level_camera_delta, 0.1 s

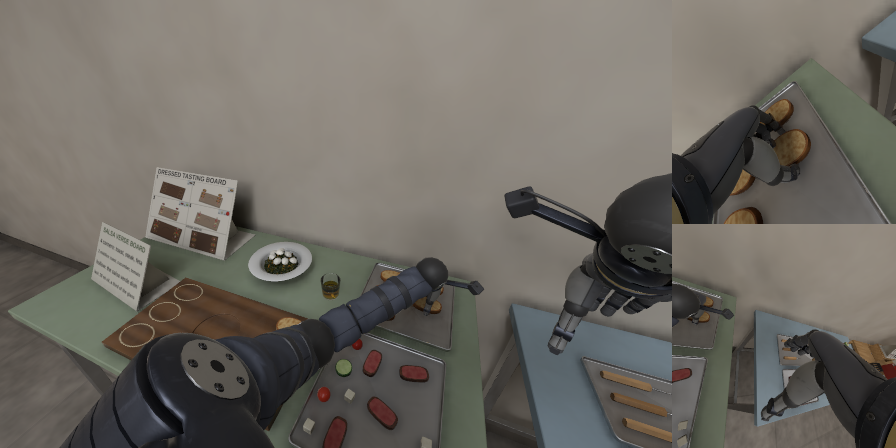R 317 291 241, 0 100 0, 78 0 63, 96, tips 15 -12 123, 21 106 124, 4 106 125, -13 107 122, -28 104 102. L 274 601 559, 0 100 0, -38 0 -92, 34, tips 15 -13 124, 15 -81 125, 6 -44 74, -10 -40 66, -21 -39 59. Base. Camera 619, 0 51 86, 100 0 0

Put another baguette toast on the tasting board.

R500500501 L500495500500500500484t500497500i500503500m500500500r500500500l500500500 B500500500
